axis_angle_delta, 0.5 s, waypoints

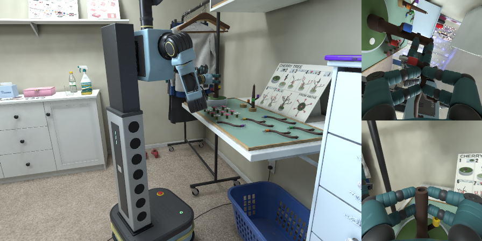R 555 4 1004, 100 0 -1, 0 -100 -1, 13, tips 19 -15 107, 19 14 108, -19 16 108, -19 -16 108. L 509 86 1018, -37 -93 0, 30 -12 95, 0, tips 19 8 107, 19 -9 107, -19 -9 107, -19 9 107. Base. Camera -526 -1061 1168, 56 78 -29, 80 -59 -3

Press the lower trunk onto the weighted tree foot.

right position: -0.1 0.0 0.4; rotation: 0.56 -0.70 -0.44 0.2; gripper: 2.0; thumb: 0.0 -0.5 0.0; index: 0.0 0.5 0.0; middle: 0.0 0.5 0.0; ring: 0.0 -0.5 0.0
left position: -0.2 0.0 0.1; rotation: 0.69 -0.58 -0.44 0.1; gripper: 0.0; thumb: 0.0 -0.9 -0.6; index: 0.0 1.7 -1.6; middle: 0.0 1.6 -1.4; ring: 0.0 -1.7 -1.7
